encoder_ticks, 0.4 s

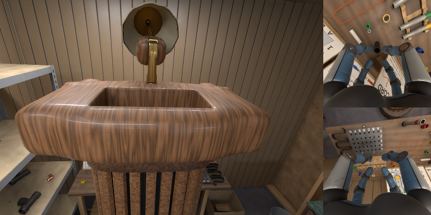R joints 79 63 -100 127 63 -99 8, 501 -340 359, 0 0 -100, 77 64 0, 46, tips 0 -33 179, 32 0 179, 0 32 179, -32 0 179. L joints 52 51 -97 90 53 -83 58, 643 211 168, -2 -6 -100, -96 -26 4, 49, tips 0 34 178, 34 0 179, 0 -34 178, -34 0 179. Torso joints 677. Base. Camera -524 14 1127, 92 -10 -39, -8 -100 5
2948,2769,915,3499,2765,925,2143,46,0,-33,179,32,0,179,0,32,179,-32,0,179,2637,2624,941,3077,2656,1103,2709,49,0,34,178,34,0,179,0,-34,178,-34,0,179,677,0,0,2048

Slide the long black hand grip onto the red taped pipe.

2949,2769,916,3500,2766,925,2144,46,0,-34,179,33,0,179,0,33,179,-33,0,179,2617,2616,921,3031,2614,1130,2707,49,0,35,179,35,0,178,0,-35,179,-35,0,179,677,0,0,2048
